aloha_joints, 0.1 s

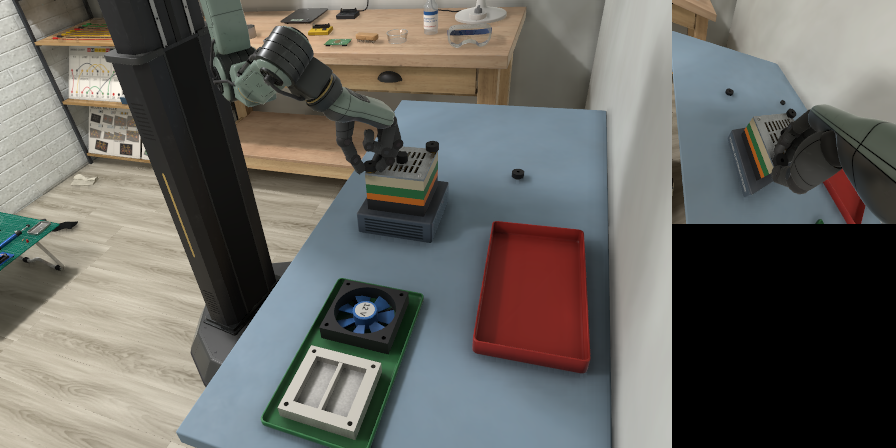R joints 34 4 113 38 -105 -66, 471 -111 151, 0 1 -100, 69 72 0, 17, tips 19 38 148, 31 74 150, 8 74 150, -13 52 67. Torso joints 770. Camera 876 -818 623, -46 66 -60, 86 50 -12
[0.590, 0.062, 1.973, 0.667, -1.840, -1.147, 0.15, 0.019, 0.038, 0.148, 0.031, 0.074, 0.150, 0.008, 0.074, 0.150, -0.013, 0.052, 0.067, 0.770]

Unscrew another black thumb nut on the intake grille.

[0.574, -0.011, 2.060, 0.580, -1.711, -0.940, 0.03, 0.020, 0.039, 0.148, 0.031, 0.073, 0.149, 0.008, 0.073, 0.149, -0.013, 0.051, 0.068, 0.770]
